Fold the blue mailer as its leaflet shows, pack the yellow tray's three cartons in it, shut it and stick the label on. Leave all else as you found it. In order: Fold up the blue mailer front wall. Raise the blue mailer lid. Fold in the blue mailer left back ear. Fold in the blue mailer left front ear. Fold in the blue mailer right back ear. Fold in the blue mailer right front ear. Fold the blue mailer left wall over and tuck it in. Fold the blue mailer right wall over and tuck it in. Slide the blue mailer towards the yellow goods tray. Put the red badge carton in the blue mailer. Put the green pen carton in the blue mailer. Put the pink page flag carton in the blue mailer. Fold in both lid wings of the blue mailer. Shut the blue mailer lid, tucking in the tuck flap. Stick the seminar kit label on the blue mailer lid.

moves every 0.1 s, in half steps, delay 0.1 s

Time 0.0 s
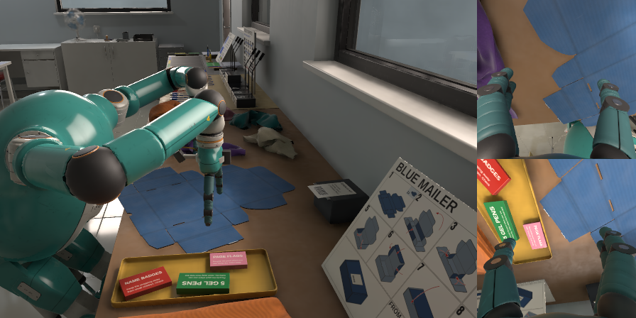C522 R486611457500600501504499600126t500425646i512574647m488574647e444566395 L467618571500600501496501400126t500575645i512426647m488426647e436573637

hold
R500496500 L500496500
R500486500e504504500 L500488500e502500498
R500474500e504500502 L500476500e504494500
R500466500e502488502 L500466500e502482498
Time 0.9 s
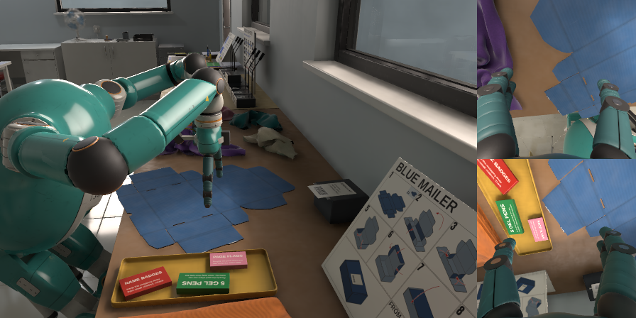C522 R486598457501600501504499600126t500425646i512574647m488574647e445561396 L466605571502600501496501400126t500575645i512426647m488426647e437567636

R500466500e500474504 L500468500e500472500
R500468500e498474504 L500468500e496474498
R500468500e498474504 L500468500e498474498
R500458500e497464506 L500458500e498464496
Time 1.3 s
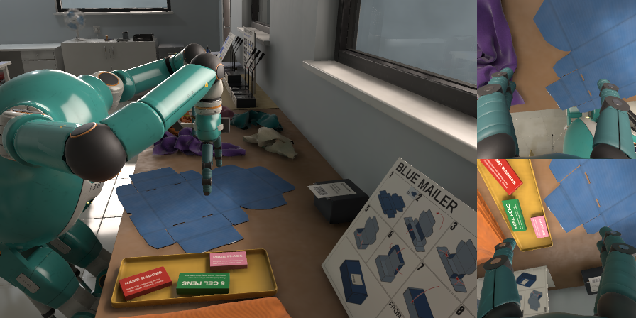C522 R485592457501600501504499600126t500425646i512574647m488574647e445557397 L466599571502600501496501400126t500575645i512426647m488426647e437562636

R500456500500500498500e495462506 L500456500e496462498
R498456500e493462505 L498456500500500498500e494462497
R498452500e493456505 L500454500e492458497
R500460500e493460505 L500460500e492462497
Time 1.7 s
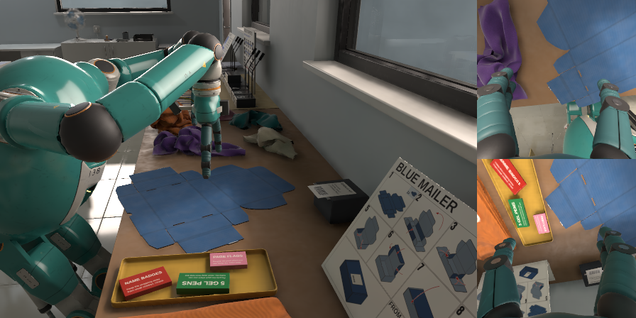C522 R485580457502600501504499600126t500425646i512574647m488574647e443546398 L467587571503600501496501400126t500575645i512426647m488426647e436552635

R500464500498500500500e493466507 L498464500e492466497
R500460500e489460507 L500460500e490462495
R498454500500500498500e485454509 L500456500e488458495
R498456500e483456509 L498456500e486456495
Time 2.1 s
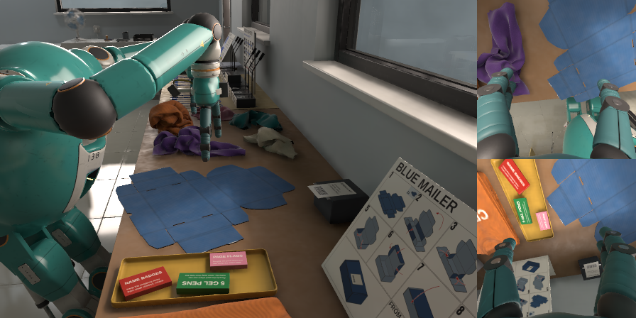C522 R485570457503600500504499600126t500425646i512574647m488574647e441537400 L466578571502600501496501400126t500575645i512426647m488426647e434543634

R500462500e485460513 L498460498e484458495
R500468500500500502500e483464515 L500466498e485464493
R502474500e480468516 L502472500e481468490
R502490500500500502500e480478518 L502486500500500502500e481476490
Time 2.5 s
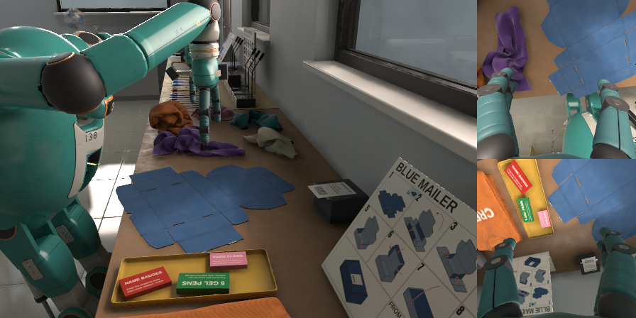C522 R485563457502600501504499600126t500425646i512574647m488574647e438530402 L466571571503600501496501400126t500575645i512426647m488426647e431536632

R502502500500500502500e491498515 L502500500500500504500e489492493
R502510500500500502500 L500508500
R502508500500500502500
hold
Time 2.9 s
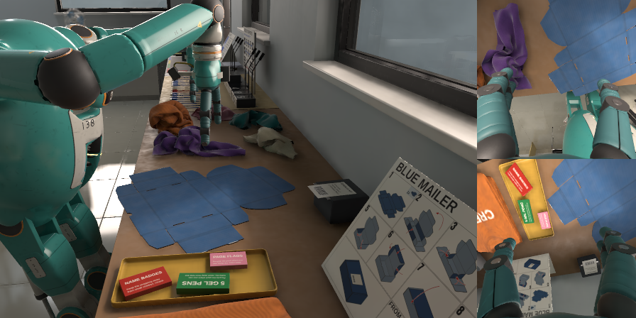C522 R486565457500600501504499600126t500425646i512574647m488574647e436529405 L467572571500600501496501400126t500575645i512426647m488426647e429534631

R498490500 L500492500
hold
E491508
E468530
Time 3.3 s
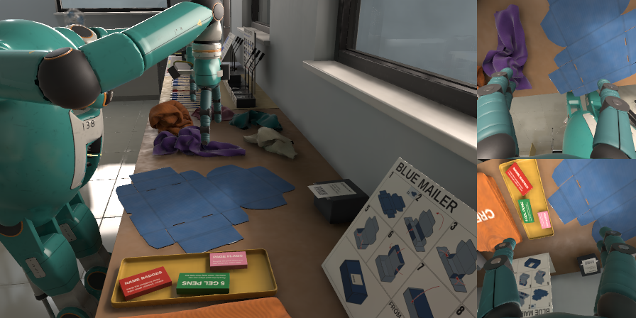C522 R486564457500600501504499600126t500425646i512574647m488574647e436529405 L467571571500600501496501400126t500575645i512426647m488426647e429534631

E438558
E416578
E414580
E435560
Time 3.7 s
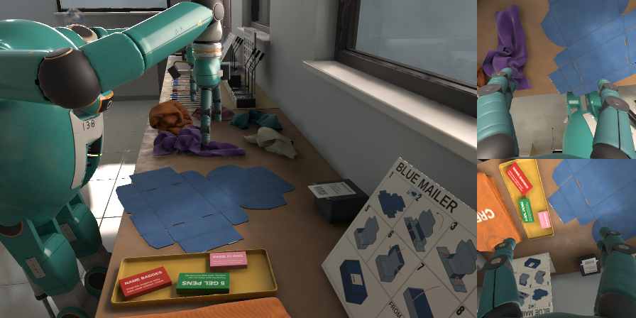C522 R486564457500600501504499600126t500425646i512574647m488574647e436529405 L467571571500600501496501400126t500575645i512426647m488426647e429534631

hold
hold
hold
hold
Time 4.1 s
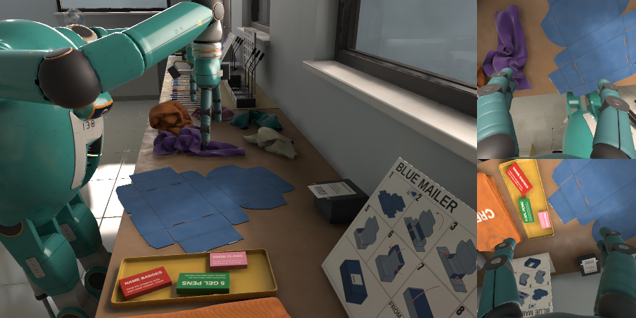C522 R486564457500600501504499600126t500425646i512574647m488574647e436529405 L467571571500600501496501400126t500575645i512426647m488426647e429534631

hold
hold
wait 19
B496500502
B485500508
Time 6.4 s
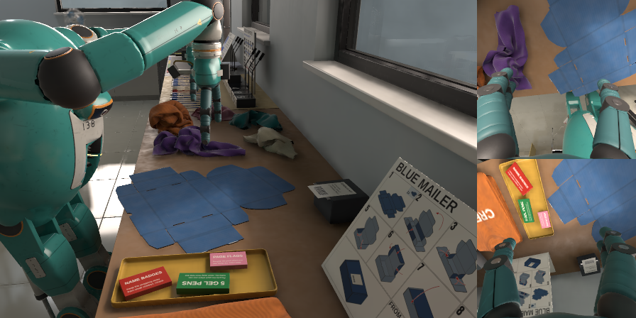C522 R486564457500600501504499600126t500425646i512574647m488574647e436529405 L467571571501600501496501400126t500575645i512426647m488426647e429534631

B470501517
B457501524
B448501529
B443501531
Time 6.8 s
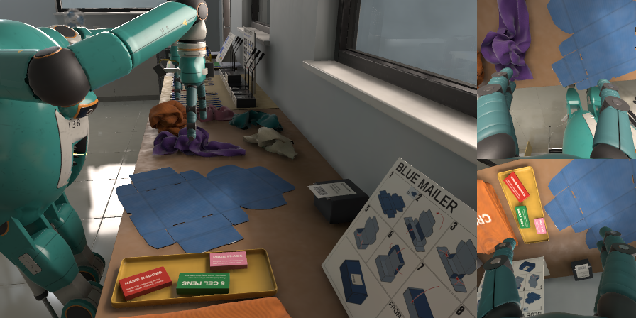C522 R474563465500600501498499600126t500425646i512574647m488574647e429529409 L449571578500600501502501400126t500575645i512426647m488426647e412534634

B442501532
B445500531
B453500527
B463501521
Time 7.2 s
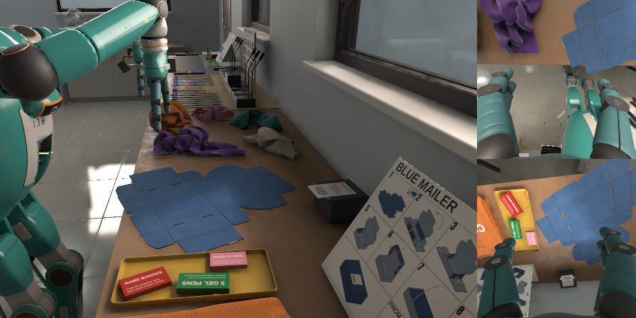C522 R452563476500600500488500599126t500425646i512574647m488574647e414529416 L416570586501600501512501401126t500575645i512426647m488426647e374534639

B477501513
B491500505
hold
hold
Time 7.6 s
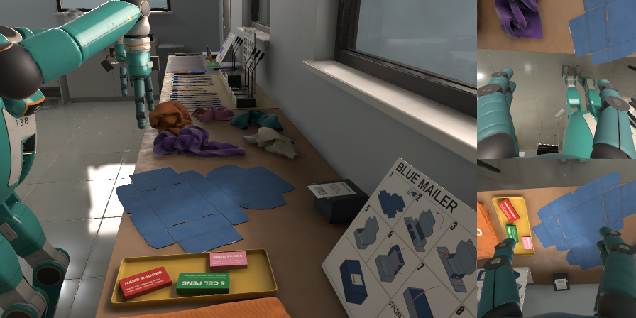C522 R445563479500600501485500599126t500425646i512574647m488574647e406529419 L405571588501600501515501401126t500575645i512426647m488426647e358534640

hold
hold
hold
hold
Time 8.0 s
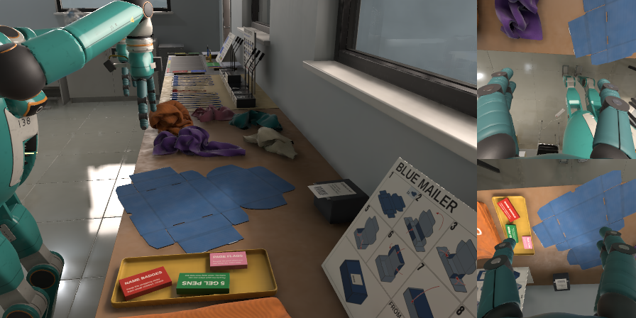C522 R446563479500600501485499599126t500425646i512574647m488574647e407529419 L406570588501600501515501401126t500575645i512426647m488426647e358534640

hold
hold
hold
E503500
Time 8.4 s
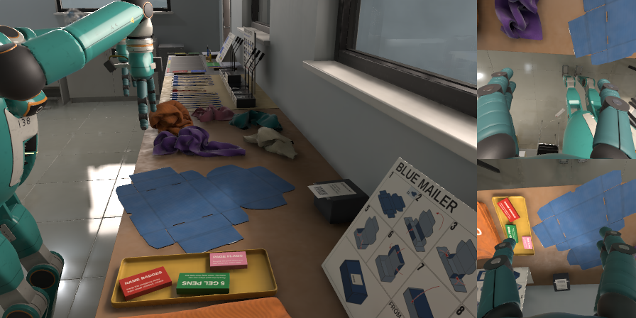C522 R446563479500600501485499599126t500425646i512574647m488574647e407529419 L406571588500600501515501401126t500575645i512426647m488426647e358534640

E518500
E543500
E564500
E565500
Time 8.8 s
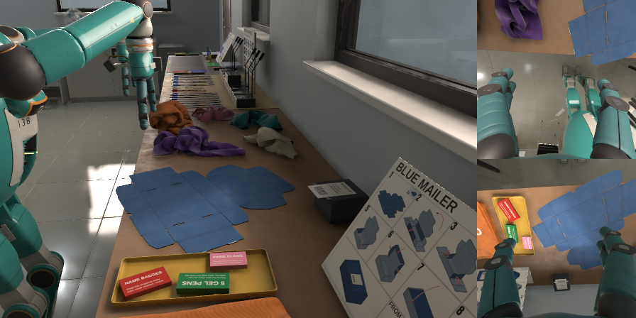C522 R446564479500600501485499599126t500425646i512574647m488574647e407529419 L406571588500600501515501401126t500575645i512426647m488426647e358534640

E546500
hold
hold
hold
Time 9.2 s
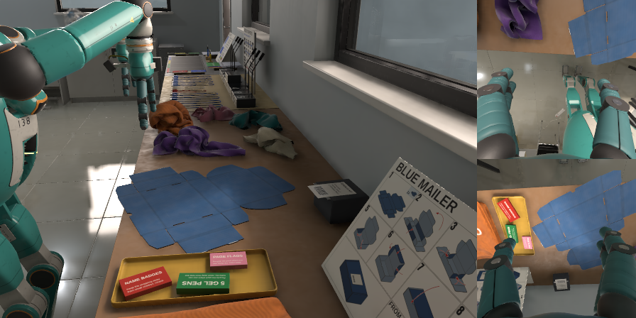C522 R446563479500600501485499599126t500425646i512574647m488574647e407529419 L406571588500600501515501401126t500575645i512426647m488426647e358534640

hold
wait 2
R536536501507494491500t500504500i500496500m500496500e495502489 L536522463499494496500t500496500i500504500m500504500e533498478
R572572502515488480500t500512500i500488500m500488500e492520485 L571546425497486490500t500495500i500505500m500505500e567512455
R587588500518486476500 L583558415498484488500t500495500i500505500m500505500
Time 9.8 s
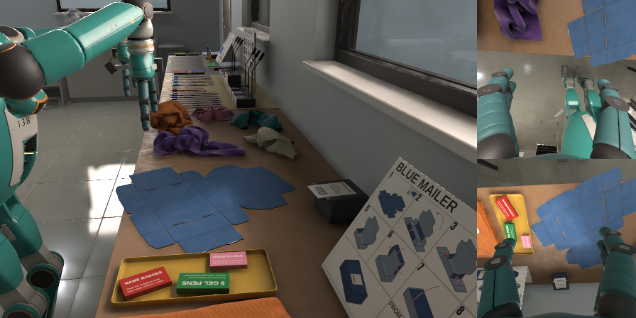C522 R449566480503600503483498599126t500426646i512573647m488573647e406529418 L409572585502600500517500401126t500574646i512427647m488427647e361534638

R584588504519486477500t500510499i500490499m500490499 L580558422498484486500t500496500i500504500m500504500
R576588507519486477500t500501501i500499500m500499500 L574560434498484486500t500498501i500502501m500502501
R571588510518486474500t500508502i500493501m500493501 L571564443498484486500t500490503i500508502m500508502
R571592512518486474500t500499500i500498500m500498500 L570570451496484485500t500499500i500501500m500501500
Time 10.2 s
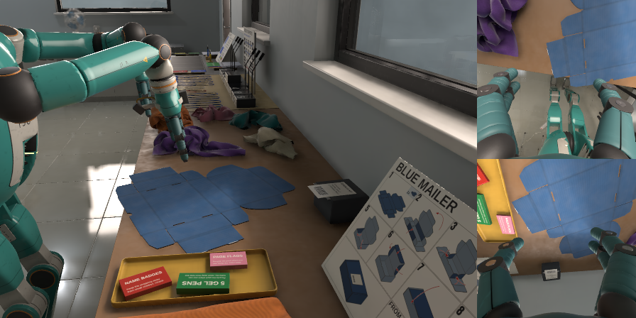C522 R467585481518597518472488595105t500438646i512560647m488560647e405540417 L427585569511599500528497404118t500568646i512433647m488433647e375541626

R569596514518484474500t500501499 L566572459496484485500t500493501i500506501m500506501
R564596515518486474500t500499499i500499500m500499500 L563574471496482485500t500504498i500497499m500497499
R560596519518486476500t500512501i500491501m500491501 L557576480496482485500t500497500i500502500m500502500
R555598524515488480500t500501500i500501500m500501500 L552578491498484486500t500504499i500497499m500497499
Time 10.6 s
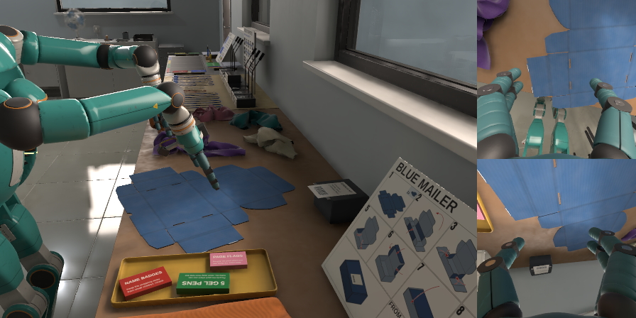C522 R482606485532589533459482589101t500440646i512557647m488557647e404554420 L442601560521598499539491409109t500563647i512437648m488437648e381550616

R553598526512492484500t500499499 L549580499498484486500t500503499
R543584522508496489500i500505499m500505499 L545582510497488490500i500497499m500497499
R532566517 L540582518497492492500
R517536508 L534572519
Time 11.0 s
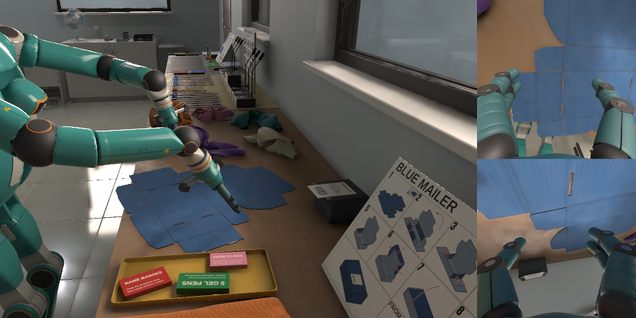C522 R494626490539581543451479585099t500442646i512557647m488557647e404566432 L453618560529596501548486413115t500567646i512435647m488435647e382559610

R506512503 L526558516
L515534510
hold
hold
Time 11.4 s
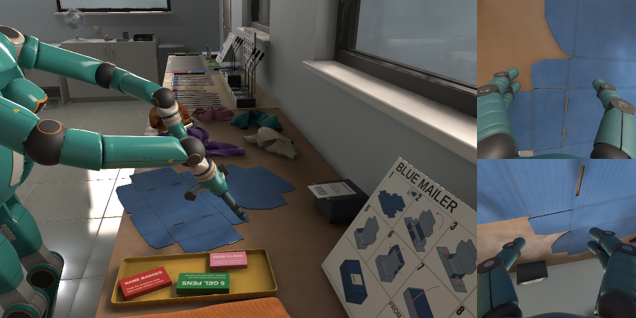C522 R496630492540581543451479585100t500441645i512558647m488558647e405567438 L459630563531595500549484414116t500567646i512434647m488434647e382564606

hold
R498518498 L500514502
R498532498 L502528502
R498530498 L502528500
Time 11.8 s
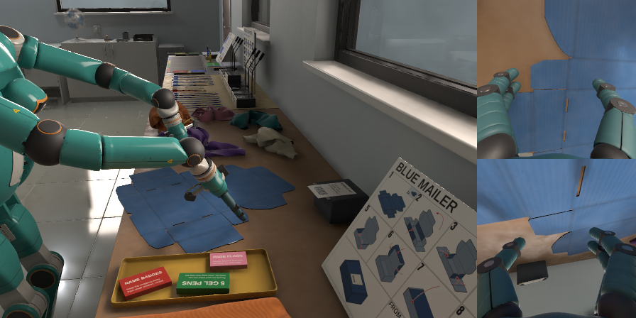C522 R496632491540581543451479585100t500441645i512558647m488558647e405568438 L459631563531595500549484414116t500567646i512434647m488434647e382565606

R502518500 L502518500
R502512500 L498514500
R500512502 L498512500
R498512500
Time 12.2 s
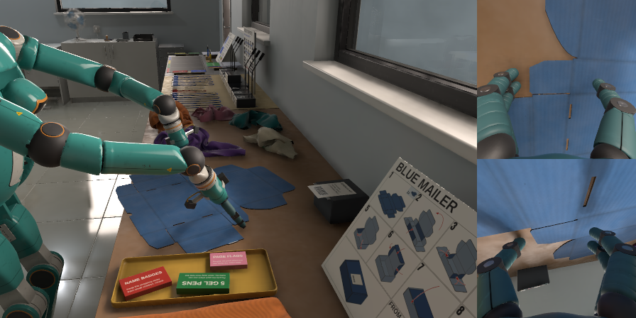C522 R496636491540581543451479585100t500441645i512558647m488558647e405570441 L459636563532595501549484414116t500567646i512434647m488434647e382567605

R498512500t500499500
L500508500
hold
R496510499 L498508500
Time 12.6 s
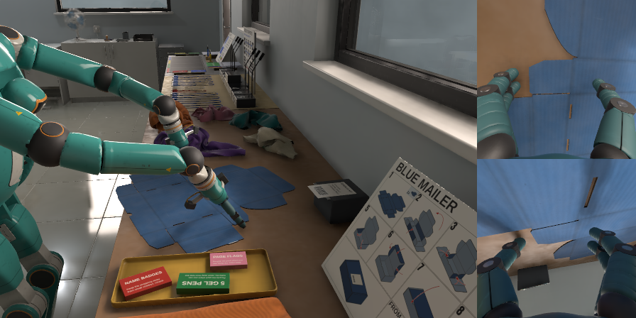C522 R496636491541581542451481585099t500442645i512558647m488558647e404570441 L459636563531595501549485414116t500567646i512434647m488434646e382567604

R484510496 L487506490498498500500m500501500
R471508492 L478506485
R461508490501504508500t500499501 L477506491498502498500m500502501
R456508494499508510500 L482506501496508497500
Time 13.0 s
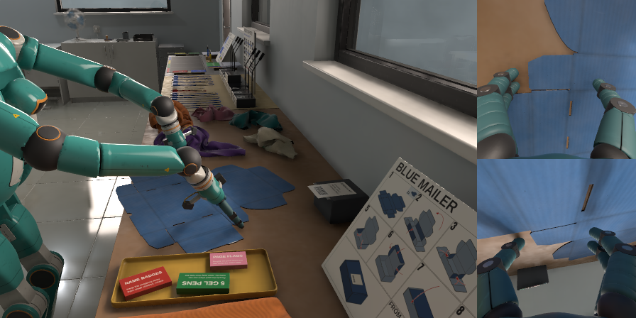C522 R494636491541581542451481585101t500440645i512558647m488558647e403571436 L457636562531595502549486414117t500567646i512434647m488433646e382567605

R448508497498510514500t500500501 L482506512496512499500m500502501
R440508498498514516500 L479506517496514499500
R436508497498514516500t500502501e488496460 L479508519498514500500
R436508499498514516500t500503500 L479508519498514500500m500496500
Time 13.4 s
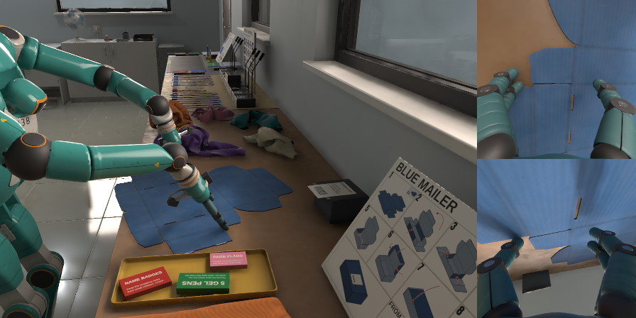C522 R484636490539584537458481589103t500438646i512558647m488558647e400571427 L453636563531595499541485410114t500567646i512434647m488438647e379567610

R436508499498516516500t500504500 L477508517498516500500m500495500
R434508499497516518500 L477508517498516500500m500494499
R433508501499514518500 L478508515496516499500m500493499
R433508501500514516500 L478508515496516499500m500493498
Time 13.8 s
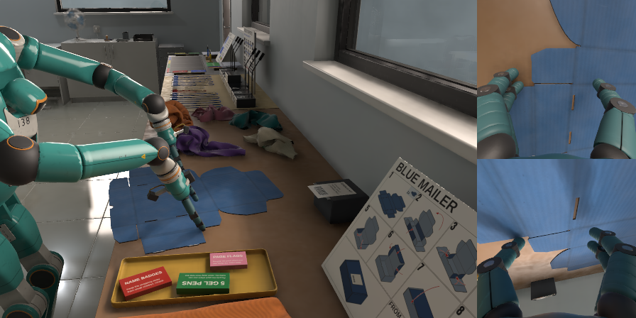C522 R468636489534590529471481594100t500441645i512558647m488558647e397570418 L448636566531595495529486405114t500567646i512434647m488438648e375566617

R433508503500514516500 L478508515498514502500m500493498
R435508503500514516500 L478508513498514502500m500493498
R443508502500512514500 L480508511498514500500
R455508502500510512500 L483506508498510500500
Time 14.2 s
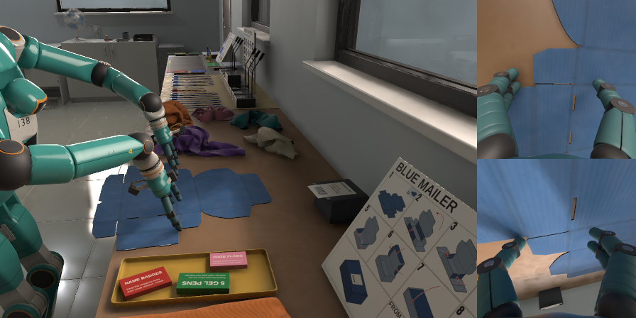C522 R455636490528593525482480596100t500442645i512558647m488558647e395571415 L444636568530595491518485403117t500567646i512434647m488433646e372565621

R472508500
hold
L498506502m500499500
hold
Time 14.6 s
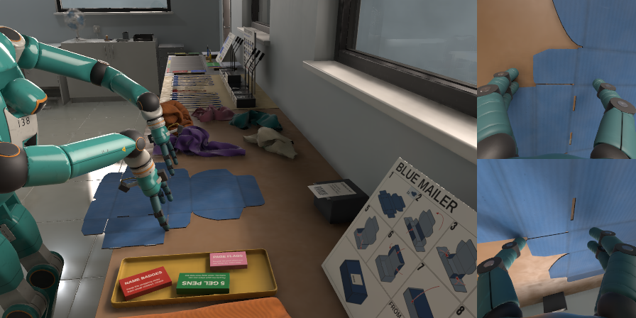C522 R451636490526594523485480597099t500442645i512558647m488558647e394571414 L442636569530595490514485402118t500567646i512434647m488431646e371565622

R494504499t500503500i500496500m500496500 L498502502m500500501
R481478503500494500500t500511500i500488500m500488500 L498486502498502502500m500501501
R469452506496484497500i500488500m500488500 L503468496499502504500
R467456505489466490500t500508500i500488497m500488497 L513470482503500508500m500502500
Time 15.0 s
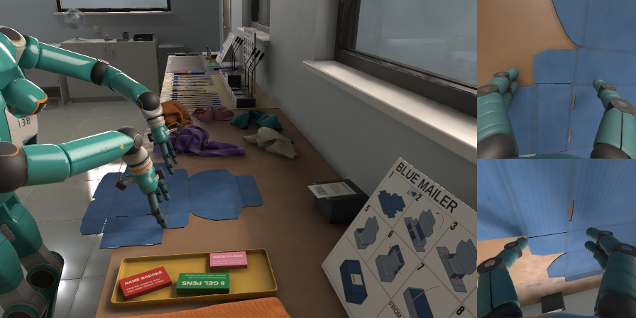C522 R448633490525594523481481596086t500448646i512551647m488551647e394570413 L442634569529595490514485402118t500567646i512434647m488431647e371564622

R465484501484452486500t500505500i500488491m500488491 L519492462506500517500m500502500
R470496500484446484500t500504498i500487485m500487485 L529506441507502519500m500502500
R472496500484444484500t500506495i500490487m500490487 L537506426507502519500
R470498498482444483500t500507491i500497493m500497493 L539508423507502519500
